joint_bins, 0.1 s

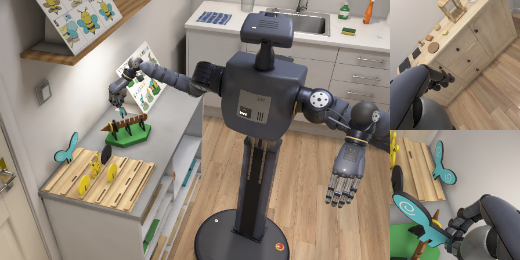R joints -46 24 91 99 70 -80 -30, 67 -699 208, 1 -4 -100, 84 -54 3, 2, tips 15 39 124, 24 56 125, 6 55 125, -10 42 56, -22 41 51. L joints 56 79 -17 125 83 -98 38, 422 358 457, 0 0 -100, -100 0 0, 96, tips 15 12 123, 21 -106 124, 4 -106 125, -13 -107 122, -28 -104 102. Torso joints 790. Base. Camera 1286 347 1223, -71 -36 -60, -46 89 2

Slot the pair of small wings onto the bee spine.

130 126 126 125 129 130 122 0 128 128 128 128 128 128 128 128 128 128 128 128 128 128 128 128 128 128 128 128 128 128 255 128 128 128 128 128 128 128 128 128 128 128 128 128 128 128 128 128 128 128
